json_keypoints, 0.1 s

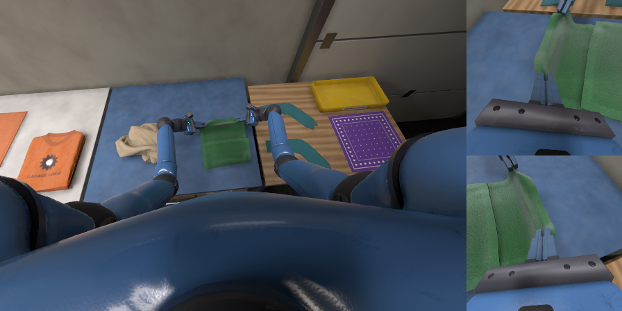R 635 -101 867, 33 70 -63, 94 -19 28, 4. L 615 116 868, 34 -70 -63, -94 -20 -28, 5. Base. Head -6 67. Camera 87 -6 1635, 38 -4 -92, -11 -99 0
{"right": {"points": [595.3, -185.6, 942.0, 623.5, -98.8, 863.2, 646.6, -103.6, 870.0]}, "left": {"points": [574.4, 200.0, 943.5, 603.5, 113.5, 864.5, 627.3, 118.7, 871.7]}, "base": [0.0, 0.0, 0.000], "head": [-0.106, 1.174]}

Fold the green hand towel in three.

{"right": {"points": [584.3, -190.4, 952.1, 610.0, -102.3, 873.7, 634.2, -104.4, 883.7]}, "left": {"points": [563.5, 203.4, 953.1, 589.6, 115.3, 874.8, 614.3, 117.7, 884.9]}, "base": [0.2, 0.0, 0.000]}
